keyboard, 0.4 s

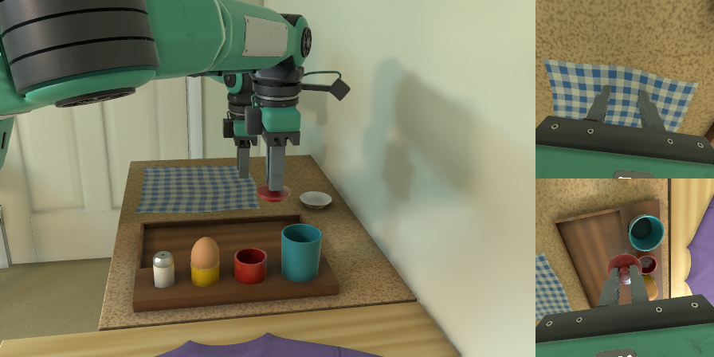R 19 302 710, 1 100 0, 18 0 -98, 16. L -44 421 1045, -2 100 0, 15 0 -99, 41. Base. Camera 462, 1 39 92, 100 -3 0

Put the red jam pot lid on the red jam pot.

R> a28 f38 s45 x7
